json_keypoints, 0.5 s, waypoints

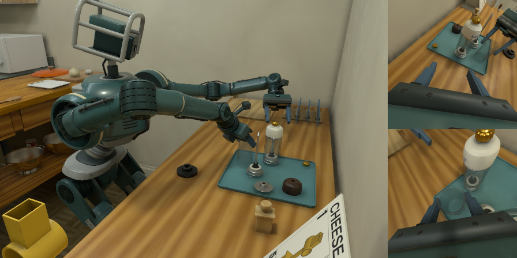R 512 109 90, 32 63 -71, 89 -45 0, 58. L 599 297 120, 24 -78 -58, -95 -30 1, 73. Base. Camera 702 -816 528, -36 85 -39, 92 39 0
{"right": {"points": [473.4, 33.1, 175.1, 477.3, 126.4, 90.2, 546.9, 90.8, 90.3]}, "left": {"points": [570.6, 390.4, 189.6, 554.9, 283.3, 120.2, 643.6, 311.1, 119.5]}, "base": [0.0, 0.0, 0.000]}

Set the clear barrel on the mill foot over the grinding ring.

{"right": {"points": [477.7, 27.8, 211.6, 482.8, 120.4, 126.6, 550.0, 86.1, 126.7]}, "left": {"points": [570.4, 390.5, 189.8, 554.7, 283.3, 120.3, 643.5, 311.2, 119.6]}, "base": [0.1, 0.0, 0.000]}
